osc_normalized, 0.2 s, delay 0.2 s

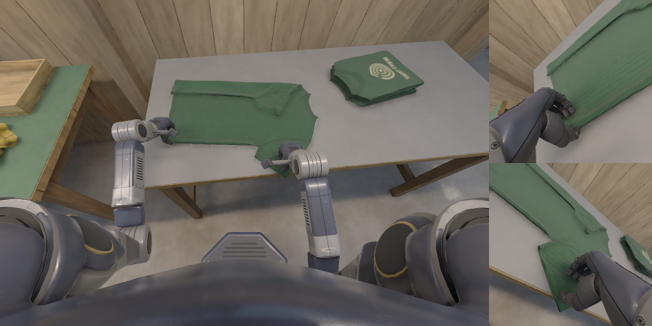R 415 -142 23, 1 1 -100, 100 2 1, 30, tips 15 24 124, 21 69 125, 4 69 125, -12 70 122, -28 72 109. L 538 300 16, 7 0 -100, -100 4 -7, 27, tips 15 -26 124, 21 -69 126, 4 -68 125, -12 -69 122, -28 -71 109. Base. Head 0 62. Camera 95 0 629, 47 0 -88, 0 -100 0

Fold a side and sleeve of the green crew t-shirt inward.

[-0.002, 0.000, -0.009, 0.000, 0.000, 0.000, 0.37, 0.000, 0.000, 0.000, 0.000, 0.000, 0.000, 0.000, 0.000, 0.000, 0.000, 0.000, 0.000, 0.000, 0.000, 0.000, 0.000, 0.000, 0.000, 0.000, 0.000, 0.000, 0.41, 0.000, 0.000, 0.000, 0.000, 0.000, 0.000, 0.000, 0.000, 0.000, 0.000, 0.000, 0.000, 0.000, 0.000, 0.000, 0.000, 0.000, 0.000, 0.000, 0.000]
